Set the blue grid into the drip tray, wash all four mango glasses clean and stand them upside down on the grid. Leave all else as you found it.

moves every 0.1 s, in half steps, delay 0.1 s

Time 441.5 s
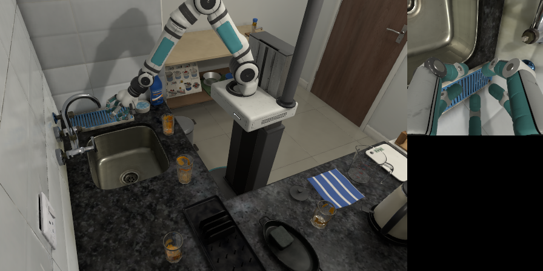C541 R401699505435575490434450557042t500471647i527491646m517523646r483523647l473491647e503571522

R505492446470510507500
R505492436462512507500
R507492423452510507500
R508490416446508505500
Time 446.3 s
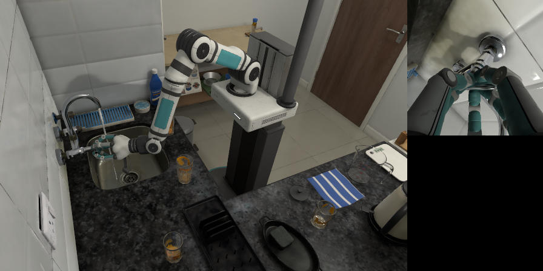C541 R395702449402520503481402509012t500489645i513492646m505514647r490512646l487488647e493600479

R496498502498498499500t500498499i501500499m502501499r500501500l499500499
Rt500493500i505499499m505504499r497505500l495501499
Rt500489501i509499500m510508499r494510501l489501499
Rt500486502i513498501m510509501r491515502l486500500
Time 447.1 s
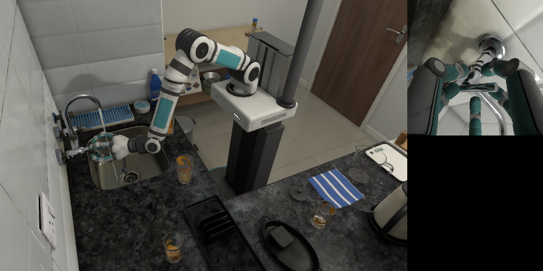C541 R394703449402520502480403509044t500472646i527491646m516523647r481527647l470488646e492600480

Rl497505500
Rl500504501
Rl502504501
Rl503504501
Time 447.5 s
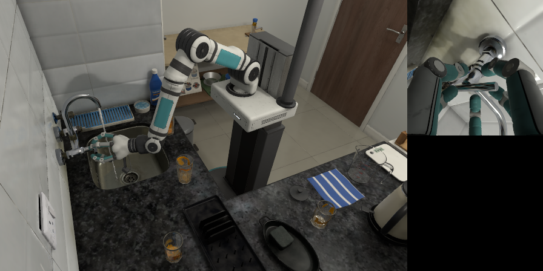C541 R395703449402520502480403510042t500471647i527491646m517523646r483524646l466490646e492600480

R499496502l504504500
Rl505504500
Rl506504500
R514492501l507504499
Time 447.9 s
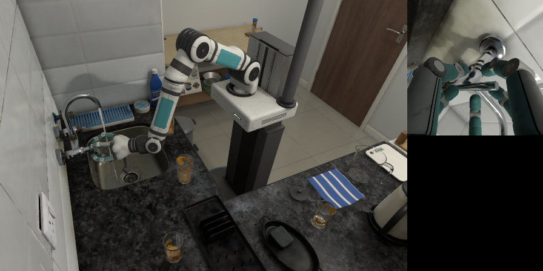C541 R395703449402521502480403510042t500471647i527491646m517523646r483524646l467491647e493600480

R543486499t500499500i501500500
R568486503497500500500t500496500i504499500m503503500r498503500l500499499
R582486511494504498500t500492500i508498500m505506500r496506500l493495500
R590488530480518493500t500490500i510497500m506509500r494508500l489494500
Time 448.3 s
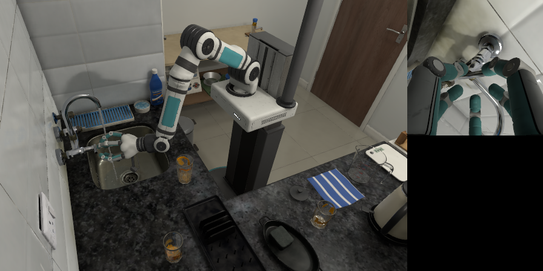C541 R405700449402521502480403511045t500469647i529490646m518524646r482525646l472493646e497596479

R597496555462534487500t500489500i511497500m507510500r493509500l488494500
R595504573449546485500t500489500i512497500m507510500r493510500l488495500
R585510583444554485500t500489500i512496500m507510500r492510500l488496500
R575514586444560488500t500489500i512496500m507510500r493510500l488496500
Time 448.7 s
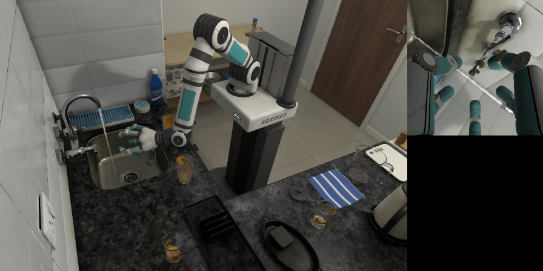C541 R426701462407533519478413544071t500456647i541487647m526535647r475535646l459486647e507587479

R571516585447564491500t500489500i511496500m507510500r493510500l488496500
R568514586449566495500t500488500i511496500m507510500r493510500l488496500
R567514587451568499500t500489500i511496500m507509500r493510500l489496500
R566516589454572501500
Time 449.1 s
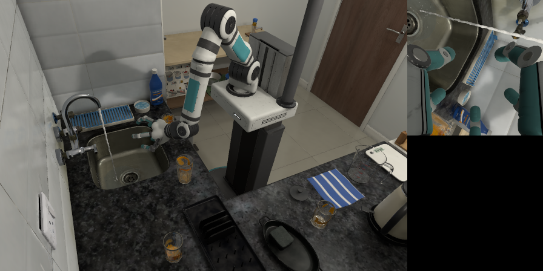C541 R442704480424550542504439579099t500442647i554482647m534547647r466546646l445482647e513579484

R566516589458574503500m503504500l496499500
R569516589464574505500
R569514591467574508500i501500500
R563512582471566508500
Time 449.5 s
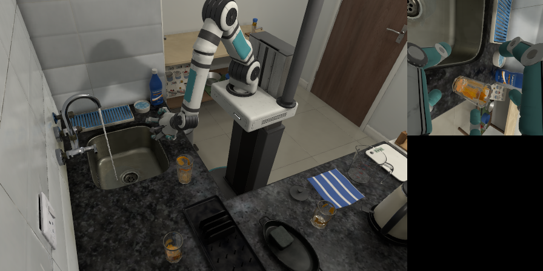C541 R457708500450563560550465579111t500437647i560480647m537551647r463552646l440480647e514575490

R555510571477554508500
R535504546485536504500
R516500519
R504500505
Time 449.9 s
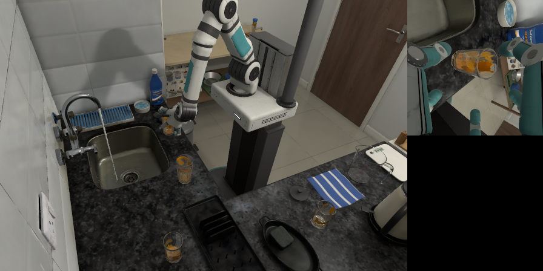C541 R467710512468570563575478562111t500437647i560480647m537552647r463552646l440480647e514571497

hold
hold
hold
hold
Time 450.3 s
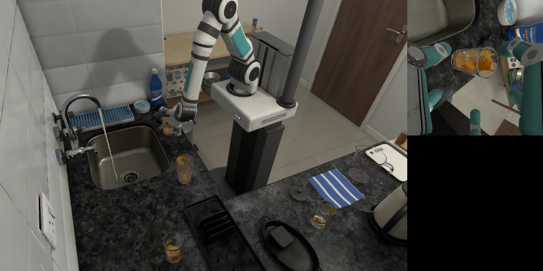C541 R467710512468570564575478562111t500437647i560480647m537552647r463552646l440480647e514571497

R498498506
hold
R499500504
hold
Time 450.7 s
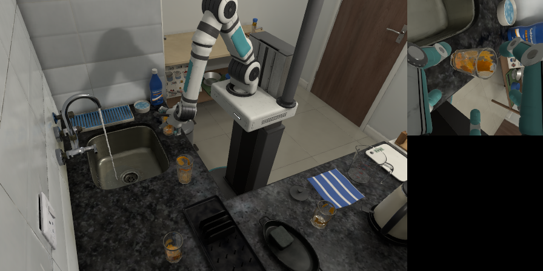C541 R467710513469570564575478562111t500437647i561480647m537552647r463552646l440480647e514571498

hold
R492512524
R484528548
R480542557
